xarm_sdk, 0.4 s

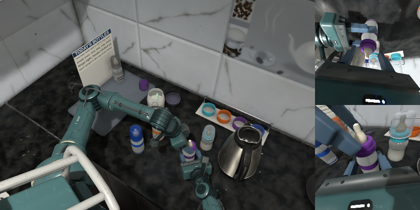R 501 217 69, 25 93 -26, 97 -26 0, 54. L 492 217 139, 48 -15 -87, 28 96 -1, 66. Base. Camera 167 -205 998, 27 58 -77, 89 -45 -2
right.set_servo_cartesian([501.0, 217.0, 69.0, -179.8, -74.7, 75.0])
right.set_gripper_position(414)
left.set_servo_cartesian([491.8, 216.7, 138.8, -179.2, 29.8, 164.5])
left.set_gripper_position(507)
base.move(0.0, 0.0, 0.0)

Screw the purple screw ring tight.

right.set_servo_cartesian([501.1, 217.0, 69.0, -180.1, -74.6, 75.2])
right.set_gripper_position(354)
left.set_servo_cartesian([485.4, 219.1, 221.8, -172.6, 18.8, 185.0])
